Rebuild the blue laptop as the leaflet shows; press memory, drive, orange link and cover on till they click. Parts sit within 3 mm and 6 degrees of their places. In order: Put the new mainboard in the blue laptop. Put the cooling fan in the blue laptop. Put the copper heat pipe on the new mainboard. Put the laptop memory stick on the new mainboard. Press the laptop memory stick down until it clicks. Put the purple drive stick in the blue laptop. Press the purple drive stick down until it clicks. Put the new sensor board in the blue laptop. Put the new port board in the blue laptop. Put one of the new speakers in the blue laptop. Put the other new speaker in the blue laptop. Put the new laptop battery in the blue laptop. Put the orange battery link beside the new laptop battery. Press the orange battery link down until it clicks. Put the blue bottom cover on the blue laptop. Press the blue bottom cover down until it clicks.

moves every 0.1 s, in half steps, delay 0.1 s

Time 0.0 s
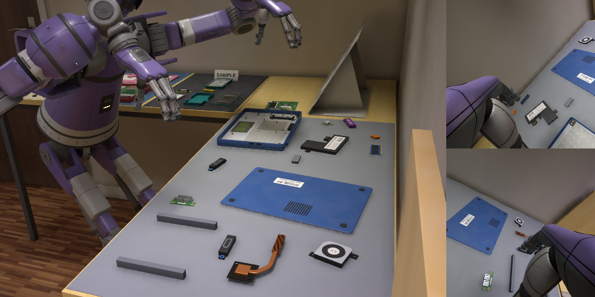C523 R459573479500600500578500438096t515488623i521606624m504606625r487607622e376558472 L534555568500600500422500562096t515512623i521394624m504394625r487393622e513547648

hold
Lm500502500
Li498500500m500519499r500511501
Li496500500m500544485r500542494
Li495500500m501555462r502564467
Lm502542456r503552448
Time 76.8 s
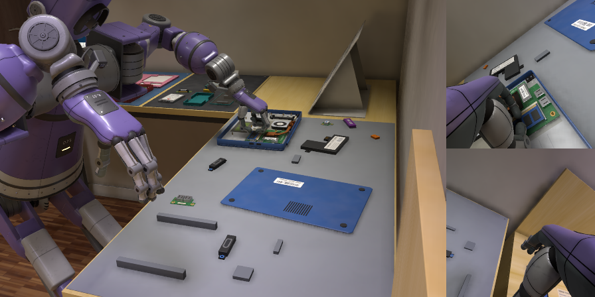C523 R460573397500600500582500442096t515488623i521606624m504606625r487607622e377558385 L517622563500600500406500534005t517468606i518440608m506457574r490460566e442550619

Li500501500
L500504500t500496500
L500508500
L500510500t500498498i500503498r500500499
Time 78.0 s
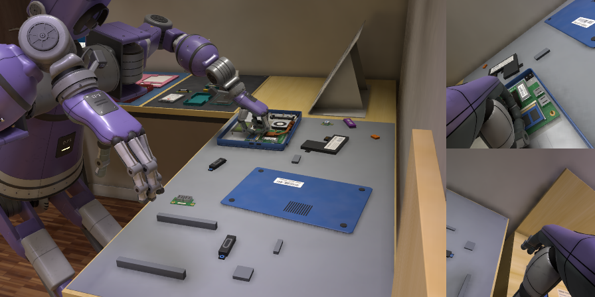C523 R460573397500600500582500442096t515488623i521606624m504606625r487607622e377558385 L518625562501600499406501534000t518461602i520447603m506457569r490460561e443551619

L493528502t500502503i499498504m500500497r500499497
L496530502t500503503i499497504
L496532502t500504503m500499499r500499500
L502502501500500500500i499496505m500499501
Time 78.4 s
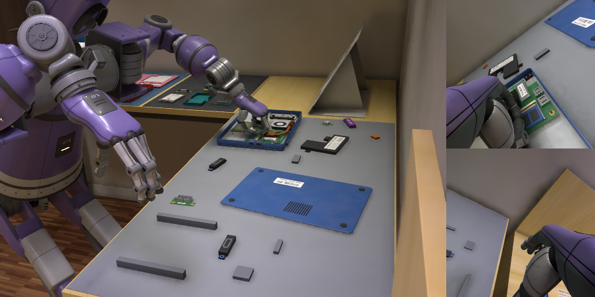C523 R459572397500600500582500442096t515488623i521606624m504606625r487607622e377558385 L518625562502600499406502534000t518461602i520447602m507457566r490459558e443551619

Lt500504504m500500502r500500502
Lr500500502
Lm500500502
L500506500t499501501r500500501
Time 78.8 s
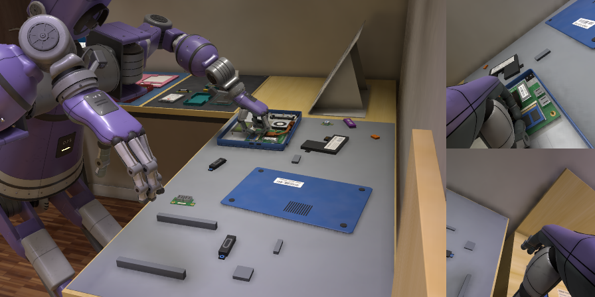C523 R460573397500600500582500442096t515488623i521606624m504606625r487607622e377558385 L518624562502600499406502534000t518463604i519446605m507456568r490459560e443551619

hold
L500502500m500500501r500500501
L500494500t500502502
L500482500m500500502r500501502
L500468500i499497501m500500502r500501505
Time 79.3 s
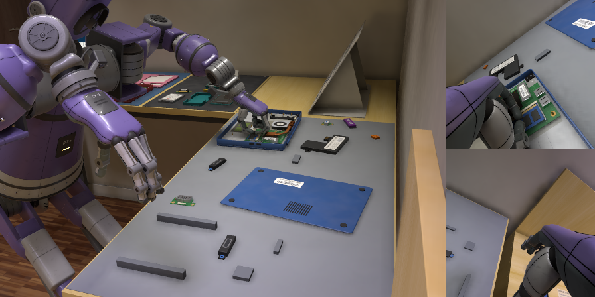C523 R460573397500600500582500442096t515488623i521606624m504606625r487607622e377558385 L518623562502600499406502534000t518464605i519443607m507456569r490459561e442550619

L500460500m500500502
L500456500m500500502e487492501
L500464500m500500502
L500482500m500500502
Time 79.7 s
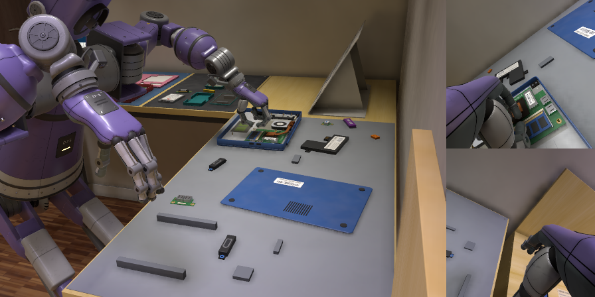C523 R460572397500600500582500442096t515488623i521606624m504606625r487607622e377558385 L518615562502600499406502534001t518465606i518441608m507456572r490460566e440548619

hold
hold
B501500500
L500500500 B509503502
B521508504
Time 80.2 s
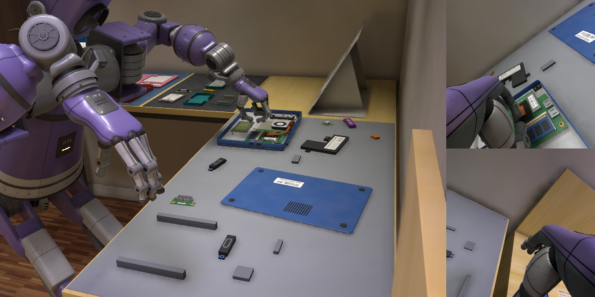C523 R460572397500600500582500442096t515488623i521606624m504606625r487607622e378558385 L518614562502600499406502534001t518465606i518441608m507456574r490460566e441548619

B530511506
B529510506
B517506503
hold
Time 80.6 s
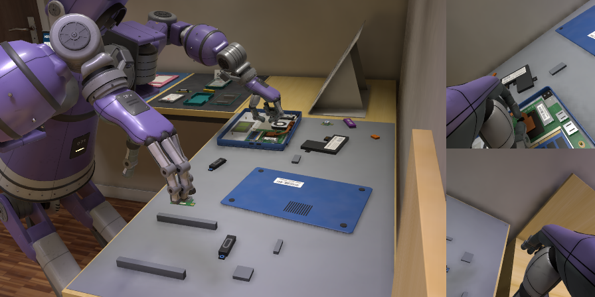C523 R475573395500600500582500443096t515488623i521606624m504606625r487607622e392558382 L530614561501600499405501532001t518465606i518441608m507456574r490460566e450548617

hold
hold
hold
hold
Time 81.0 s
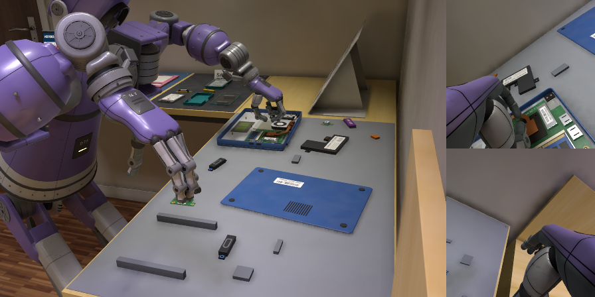C523 R473572395500600500582500443096t515488623i521606624m504606625r487607622e391558382 L529614561502600499405502532001t518465606i518441608m507456574r490460566e450548617

hold
L532494514500494500500t500502500i500498500
L571488528500490500500t499508500i499493500
L603486539500486500500t499511501i499490500
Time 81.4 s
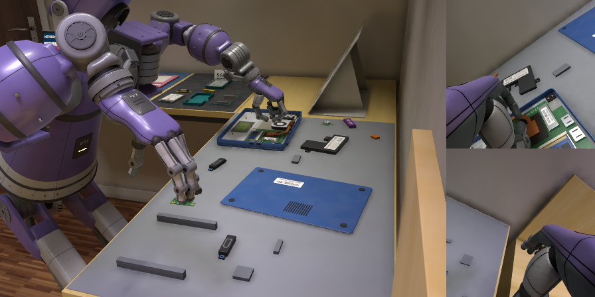C523 R473572395500600500582500443096t515488623i521606624m504606625r487607622e391558382 L534613563502600499404502530003t518466606i518440608m507456574r490460566e454548616

L618486545502482501500e578520485
L626490548502480501500e585524478
L629496548500480500500t500502500e587526472
L632504550501480498500e588528465
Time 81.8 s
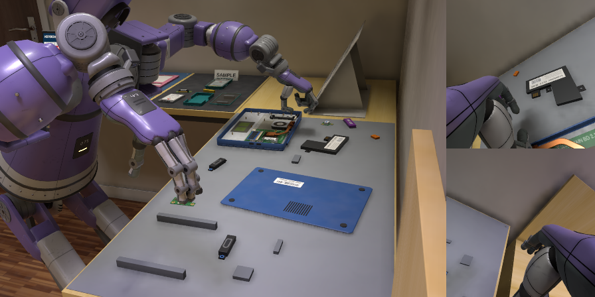C523 R473573395500600500582500443096t515488623i521606624m504606625r487607622e391558382 L559610573500600499402500517017t517476607i517431608m507456574r490460566e472552612

L629508550501480498500
L628518549503480500500
L624524547503480500500
L588536535501486498500
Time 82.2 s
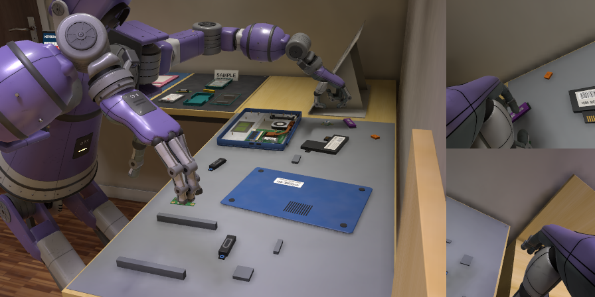C523 R473573395500600500582500443096t515488623i521606624m504606625r487607622e391558382 L586613583499600499400499503018t517476607i517430608m507456574r490460566e492559600

L555542523502492497500
L525528513502496497500
hold
L502502501
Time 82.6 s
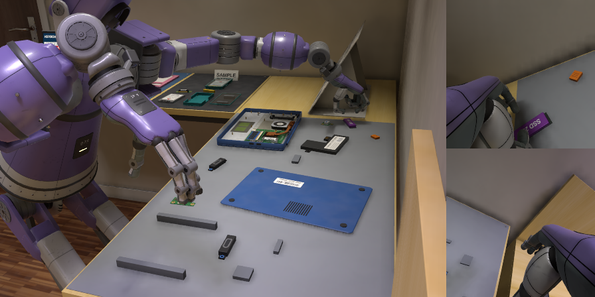C523 R473573395500600500582500443096t515488623i521606624m504606625r487607622e391558382 L596620588500600499400500498018t517476607i517430608m507456574r490460566e499562595

hold
L500504500
L500516500
L500530500502498501500
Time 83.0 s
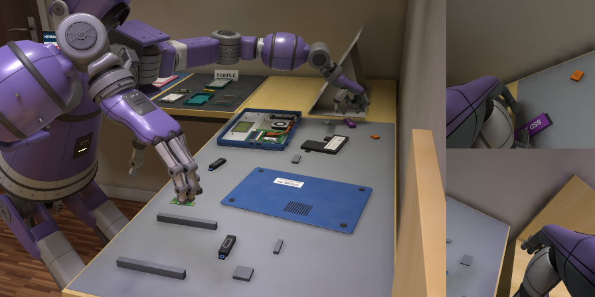C523 R473573395500600500582500443096t515488623i521606624m504606625r487607622e391558382 L597620588500600500400500498018t517476607i517430608m507456574r490460566e499562594

L501536498
L500532497
L498520499
L500506500
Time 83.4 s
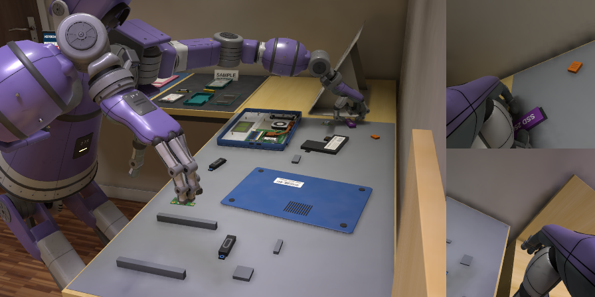C523 R473573395500600500582500443096t515488623i521606624m504606625r487607622e391558382 L597627587500600500400500497018t517476607i517430608m507456574r490460566e500564593

hold
Lt500497500i500503500
Lt500495500i500505500
Li500505500
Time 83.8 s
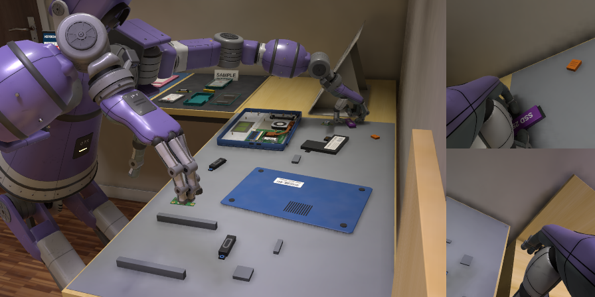C523 R473573395500600500582500443096t515488623i521606624m504606625r487607622e391558382 L597627587500600500400500497014t517474607i517433608m507456574r490460566e500564593

Li501505500
Lt501498500i501505500
Li501505500
Lt500501499i500501499
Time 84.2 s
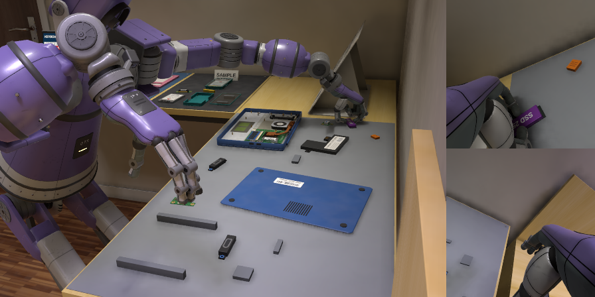C523 R473573395500600500582500443096t515488623i521606624m504606625r487607622e391558382 L597627587500600500400500497009t518471607i518438609m507456574r490460566e500564593

Lt499498498i500503498r500500499
L500500500m500500498r500500497
L500494500t500496499i500504499m500500497
L500488500t501496498i501505498m500500497r500500497
L500478500t500495498i501507497m500500497r500500497
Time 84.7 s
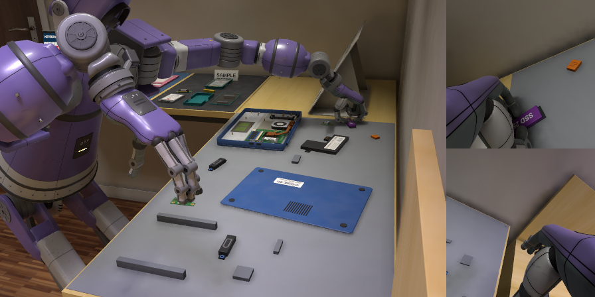C523 R473573395500600500582500443096t515488623i521606624m504606625r487607622e391558382 L597626587500600500400500497009t517471607i518438608m507456571r490460564e500564594

L500470500t500494498i501508497m500500497
L500462500t500494497m500500497r500499497
L500460500t500493496i502509496m500500497
L500472500
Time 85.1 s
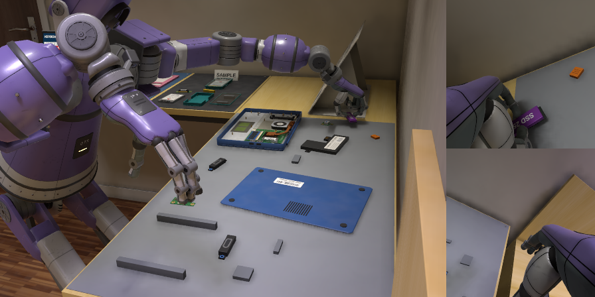C523 R473573395500600500582500443096t515488623i521606624m504606625r487607622e391558382 L597620587500600500400500497008t518470607i518438609m507456568r490459560e499562594

Lt500492496i502510495m500500497r500499498
hold
L500500500t500491495i501511494m500499498r500499498
L497500500500504500500
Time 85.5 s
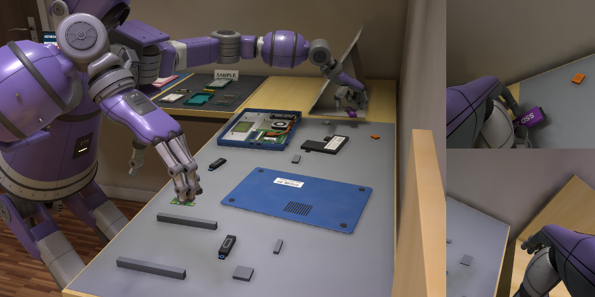C523 R473573395500600500582500443096t515488623i521606624m504606625r487607622e391558382 L597617587500600500400500497008t518470607i518438609m507456565r490458558e499562595

L481496506500520500500
L463492510498538499500i502511494m500500499r500499499
L449490515497552500500
L444488516497560500500
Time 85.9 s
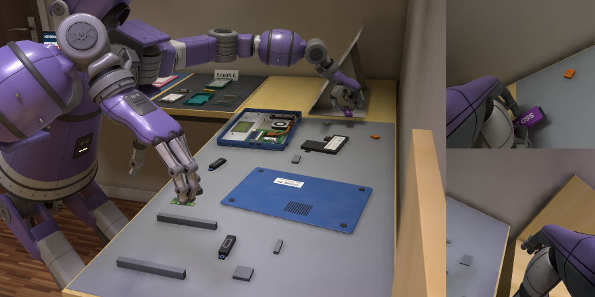C523 R473573395500600500582500443096t515488623i521606624m504606625r487607622e391558382 L591616589500600500401500516009t518470607i518438609m507455564r490457557e493559600

L441490516496564502500
L440492518498566503500
L440494518498564503500
L438496517496566502500
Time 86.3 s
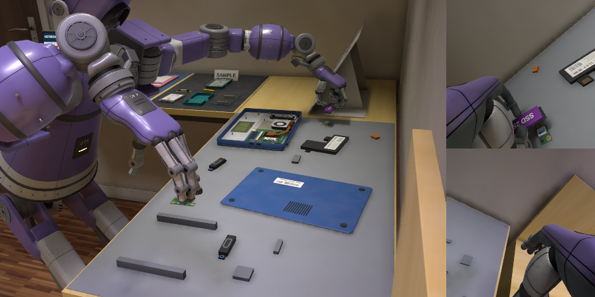C523 R473573395500600500582500443096t515488623i521606624m504606625r487607622e391558382 L579614592499600499419500558009t518470607i518438609m507455563r490456556e489557603

L437498515498566503500
L438500514498564503500
L436502513498566503500
L436504513499564504500
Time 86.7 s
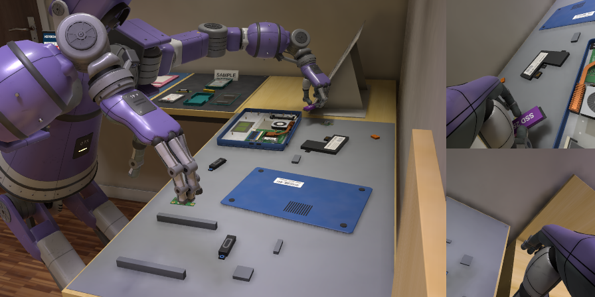C523 R473573395500600500582500443096t515488623i521606624m504606625r487607622e391558382 L566614595498600498454500589009t518470607i518438609m507455563r490456556e489557603

L435506514499566504500
L437508515499566504500
L441510516501566506500
L445512517502562504500
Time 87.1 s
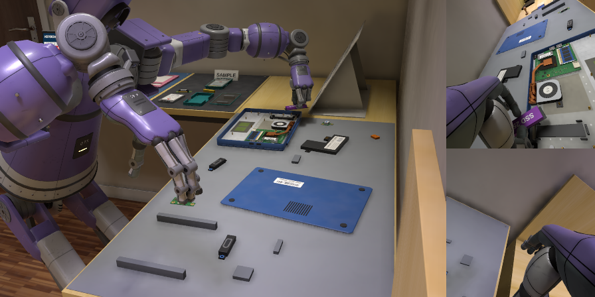C523 R473573395500600500582500443096t515488623i521606624m504606625r487607622e391558382 L552615599496600500501500600009t518470607i518438609m507455563r490456556e490558602

L459522515500548503500
L469532512500536503500
L485524507500518503500
L494510501500506503500
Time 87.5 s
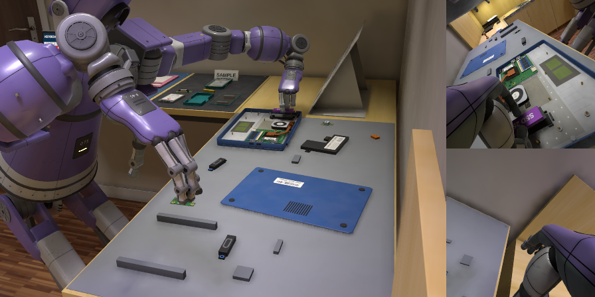C523 R473573395500600500582500443096t515488623i521606624m504606625r487607622e391558382 L544620602495600502532500595009t518470607i518438609m507455563r490456556e491560601

hold
hold
hold
L501502498500502500500
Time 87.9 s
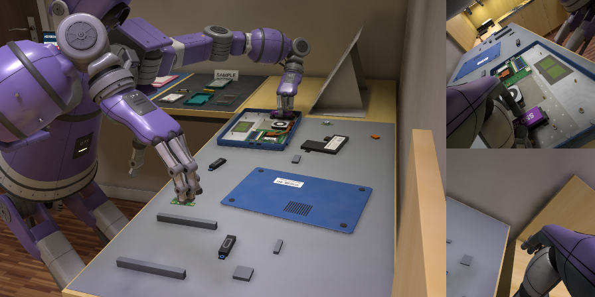C523 R473573395500600500582500443096t515488623i521606624m504606625r487607622e391558382 L544621601494600502533500594009t518470607i518438609m507455563r490456556e492560601

L501506498498502499500
L501510498498502499500
L500510500
L500508500
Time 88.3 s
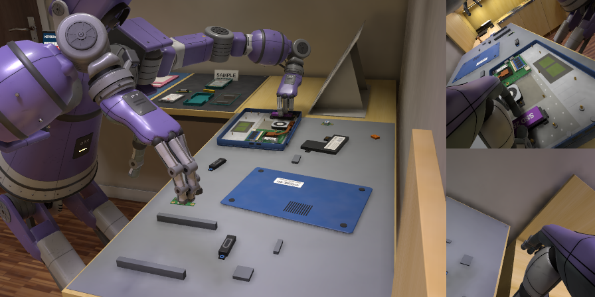C523 R473573395500600500582500443096t515488623i521606624m504606625r487607622e391558382 L544622601494600502535501594009t518470607i518438609m507455563r490456556e492560600

L500506500
L500506500
L500506500
hold
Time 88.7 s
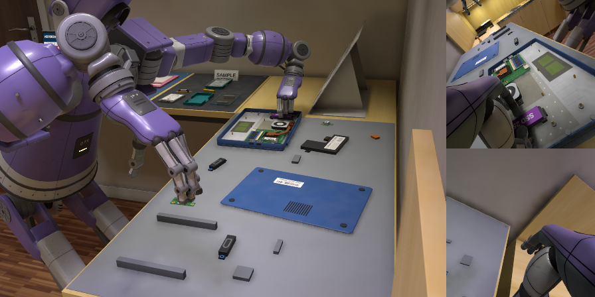C523 R473573395500600500582500443096t515488623i521606624m504606625r487607622e391558382 L544624601494600502535500594009t518470607i518438609m507455563r490456556e493561600

L500504500
hold
L500500500
hold
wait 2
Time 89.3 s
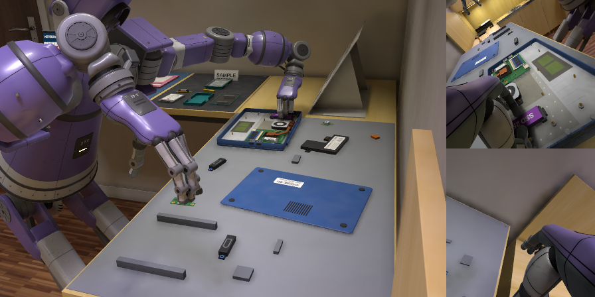C523 R473573395500600500582500443096t515488623i521606624m504606625r487607622e391558382 L544624601494600502535500594009t518470607i518438609m507455563r490456556e493561600

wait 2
L498502499t500493497i502509496
Lt500498499i501503499
L500502500t500501500i500499500
L500500500t500502500
L500494500t500503500i499497500
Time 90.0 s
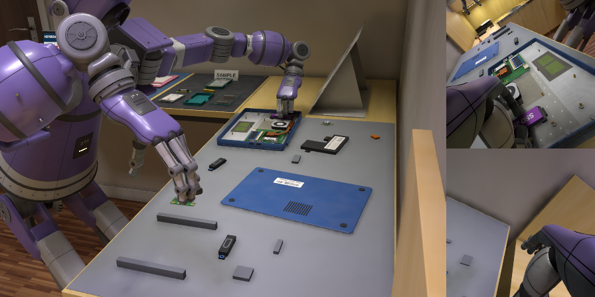C523 R473573395500600500582500443096t515488623i521606624m504606625r487607622e391558382 L544624601494600502535500594009t518471607i518438608m507455563r490456556e493561600

L500486500t500497499i500502499m499501511r500503510
L499490502498500493500t500493497i501507497m500501509r500503508
L499496504497500488500t500497499i501503499m500500509r500502508
Lt500496500i500502500
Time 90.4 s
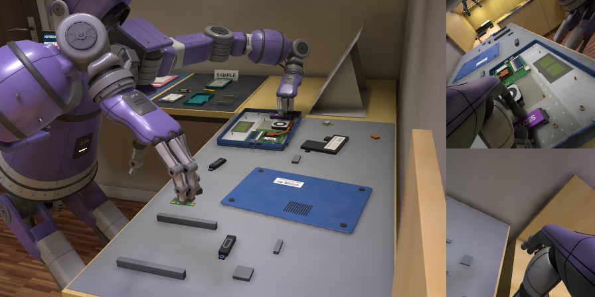C523 R473573395500600500582500443096t515488623i521606624m504606625r487607622e391558382 L544622601498600501535500594004t518468605i518441607m506457572r490459564e490559602

hold
hold
Lt500500499i500502499
Lt500501500i500501500
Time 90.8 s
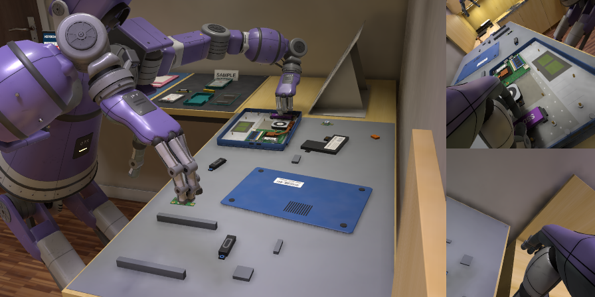C523 R473573395500600500582500443096t515488623i521606624m504606625r487607622e391558382 L544622602500600500535500594002t518466606i518441607m507456574r490460566e490559603

L500504500t500500499i500502500
L500508500t501496498i501505498m500500498r500500498
L500510500t500499500i500501500m499500500r500501500
L500510500i500498501m500500501
L500510500t499501502r500500501
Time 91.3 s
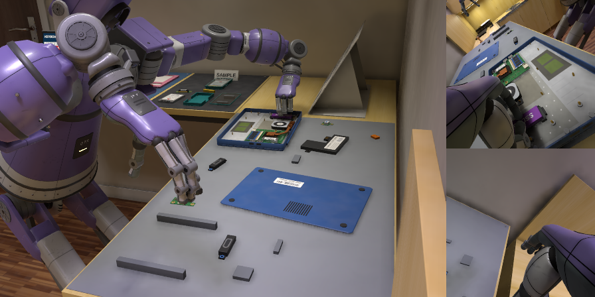C523 R473573395500600500582500443096t515488623i521606624m504606625r487607622e391558382 L544623602500600500535500594000t518464605i519444607m506456573r490460565e490559602

L500512500m500500501
L500514500i499496502
L500518500i499496503
L500522500t499502502i498495503
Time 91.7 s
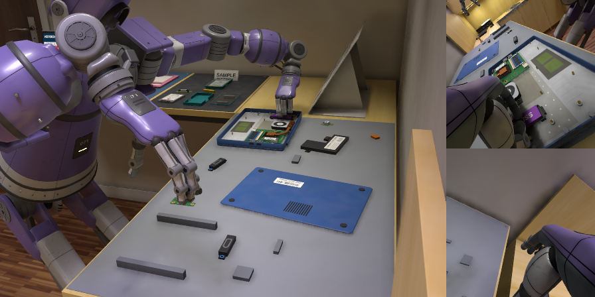C523 R473573395500600500582500443096t515488623i521606624m504606625r487607622e391558382 L544624602500600500534500594000t518464605i519444606m506456574r490460566e490559602

L500524500t499502503i498495504
L500528500
L500530500t499502504i498494505
L502502501500500500500i498493506
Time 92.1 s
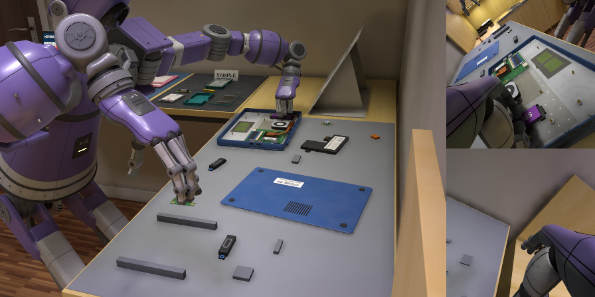C523 R473573395500600500582500443096t515488623i521606624m504606625r487607622e391558382 L544624602500600500534500594000t518464604i519444605m506456574r490460566e490559602

Lt499503505i498493507
L501506498
Lt500502502
hold
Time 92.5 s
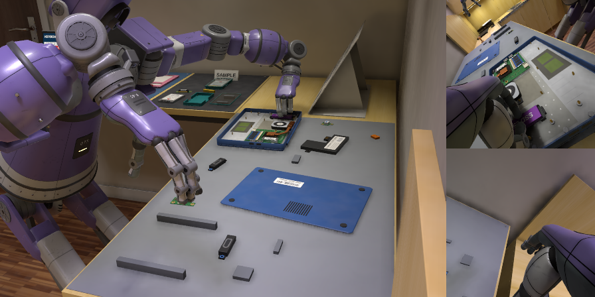C523 R473573395500600500582500443096t515488623i521606624m504606625r487607622e391558382 L544623602500600499534501594001t517465607i518441608m506456575r490460566e490559602

hold
L498502499502502501500t501502501
L498492499i499495503
L501478498t501501500
L500464500t500499499i500499500
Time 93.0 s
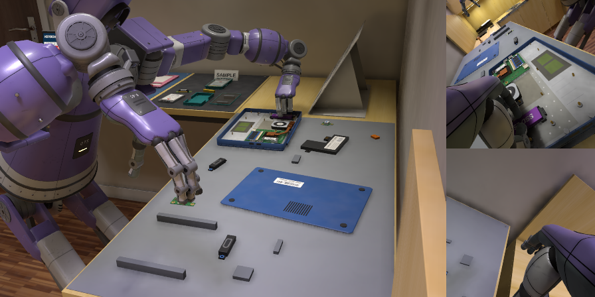C523 R473573395500600500582500443096t515488623i521606624m504606625r487607622e391558382 L544622602500600500535500594004t518466608i517437611m506456575r490460566e489558603

L500454500t500498498i501503497
L500456500i501504497
L500474500
L500490500i500502499
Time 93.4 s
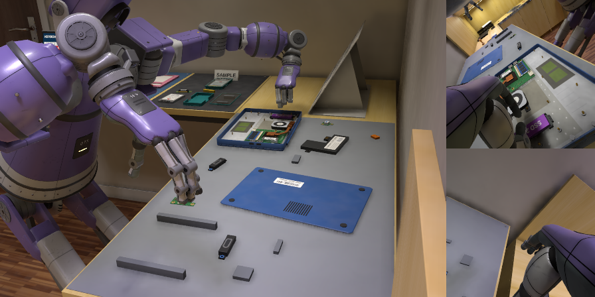C523 R473572395500600500582500443096t515488623i521606624m504606625r487607622e391558382 L544613602500600500535500594002t518465606i518440609m506456574r490460566e488556604

hold
hold
L513500492500482500500t500504500i500497500
L527498483500464500500t500508502i499493500
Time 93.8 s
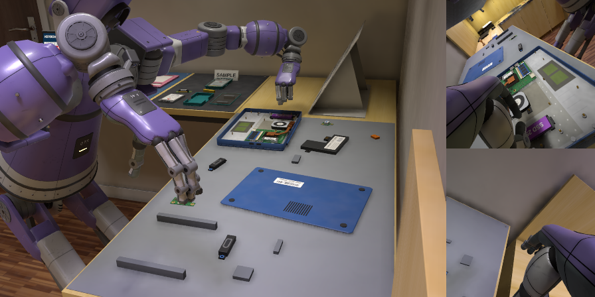C523 R473573395500600500582500443096t515488623i521606624m504606625r487607622e391558382 L544613601500600500533500594001t518464606i518441608m506456574r490460566e488556604

L538496478500452500500t500507501
L545496479498444499500
L553496482500440497500t500502499
L556498484501440498500
